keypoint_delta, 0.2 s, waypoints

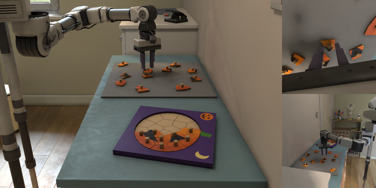R 24 384 1253, 0 100 0, -89 0 -46, 32. Base. Camera 1229, 0 38 92, 100 1 0

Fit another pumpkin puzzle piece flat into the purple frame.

R498508507500500501500500501 B499500500
